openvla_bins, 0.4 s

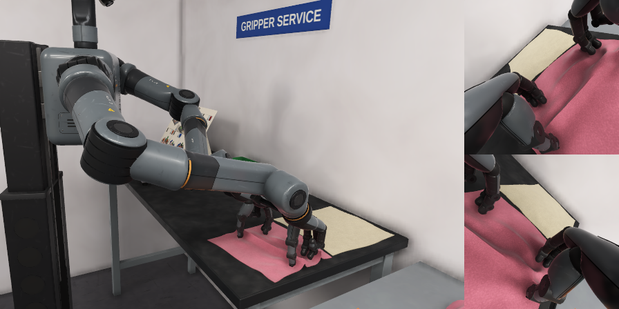R 172 246 861, -3 97 25, 72 -15 67, 42, tips 16 9 124, 25 67 125, 6 67 125, -13 40 67. L 64 213 985, -2 97 24, -90 9 -43, 61, tips 17 -2 123, 26 -76 125, 6 -82 125, -13 -41 67. Base. Camera 452, 4 -97 -24

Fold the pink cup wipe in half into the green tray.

128 128 128 128 128 128 82 128 128 128 127 123 128 128 126 128 128 128 128 128 128 128 128 128 128 143 128 128 128 129 126 128 128 133 128 128 128 128 128 128 128
